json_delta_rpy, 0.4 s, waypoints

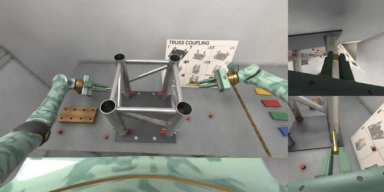R 503 -312 157, 11 87 -49, 98 -2 17, 15. L 521 234 94, 16 -87 -46, 94 -1 35, 14. Base. Head 0 57. Camera 118 0 635, 54 0 -84, 0 -100 0

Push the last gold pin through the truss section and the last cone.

{"right": {"position": {"x": 7.3, "y": 33.5, "z": -60.5}, "rotation": {"roll": -0.4, "pitch": 0.0, "yaw": -0.2}, "grip": 0.00}, "left": {"position": {"x": 0.2, "y": -4.9, "z": -0.2}, "rotation": {"roll": -0.1, "pitch": -0.1, "yaw": 0.0}, "grip": 0.00}}
